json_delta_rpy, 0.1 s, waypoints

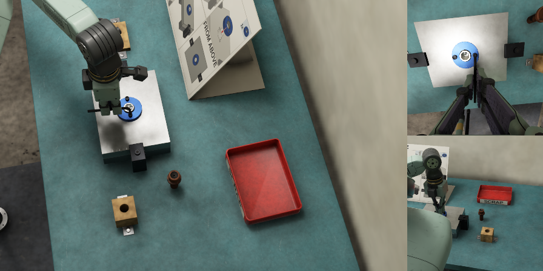R 558 -4 122, 0 -2 -100, -11 -99 2, 4. Base. Camera 552 -738 1443, 13 42 -90, 98 -21 4

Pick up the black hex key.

{"arm": {"position": {"x": 0.4, "y": 3.7, "z": -1.0}, "rotation": {"roll": 0.0, "pitch": 0.3, "yaw": -5.5}, "grip": 0.00}, "base": {"forward": 0.5, "left": 0.0, "turn_left": 0.0}}
